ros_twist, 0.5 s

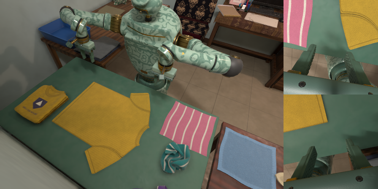R 434 -253 950, 0 -1 -100, 0 -100 1, 56. L 410 229 951, 0 1 -100, 0 -100 -1, 56. Base. Camera 962 391 1541, -57 -29 -77, -48 87 3

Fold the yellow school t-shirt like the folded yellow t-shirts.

right_twist: {linear: {x: 0.032, y: 0.040, z: -0.138}, angular: {x: 0.01, y: 0.00, z: 0.00}}
right_gripper: {position: 0.049}
left_twist: {linear: {x: -0.033, y: -0.119, z: -0.138}, angular: {x: 0.00, y: -0.01, z: 0.00}}
left_gripper: {position: 0.048}
cmd_vel: {linear: {x: 0.000, y: 0.000}, angular: {z: 0.000}}
